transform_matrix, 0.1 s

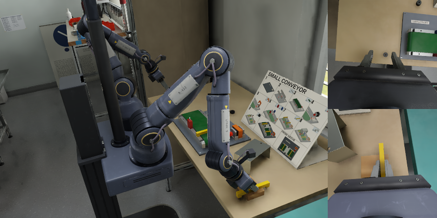R 375 -411 42, 62 0 -78, 0 -100 0, 13. L 309 339 173, 47 0 -88, 0 -100 0, 54. Base. Camera -95 -1020 789, 24 85 -47, 94 -32 -11
right matrix: 0.785 0.004 0.620 0.375 0.004 -1.000 0.001 -0.411 0.620 0.001 -0.785 0.042; gripper: 0.013
left matrix: 0.883 0.001 0.470 0.309 0.001 -1.000 0.001 0.339 0.470 0.000 -0.883 0.173; gripper: 0.054
base: 0.000 0.000 0.000

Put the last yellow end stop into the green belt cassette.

right matrix: 0.785 0.002 0.619 0.375 0.003 -1.000 -0.001 -0.411 0.619 0.003 -0.785 0.050; gripper: 0.000
left matrix: 0.882 0.001 0.470 0.310 0.001 -1.000 0.001 0.339 0.470 0.000 -0.882 0.173
